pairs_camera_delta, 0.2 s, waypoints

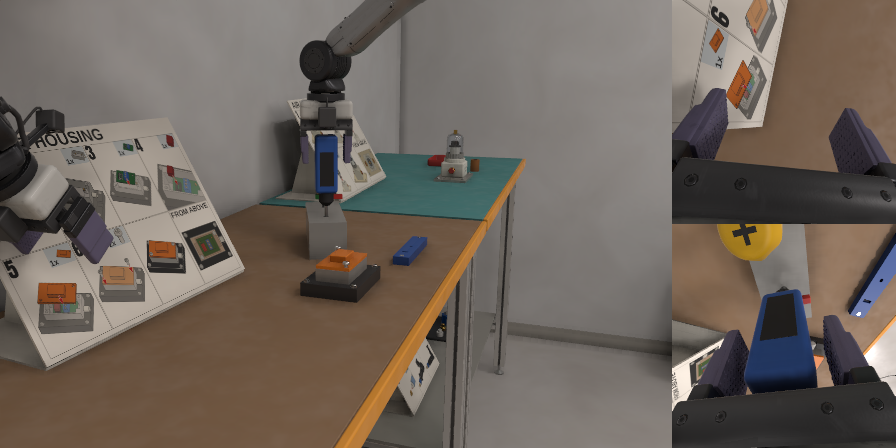R -19 -128 1204, 0 97 24, 100 -2 8, 66. L -316 19 739, 24 63 74, 92 9 -37, 94. Base. Camera 347, -1 -97 -24

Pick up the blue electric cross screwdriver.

R: position x=+0 y=+2 z=+0 rotation rx=+0.1 ry=+0.0 rz=+0.0 | L: position x=+0 y=+0 z=+0 | base forward=+0 left=+0 turn_left=+0.0
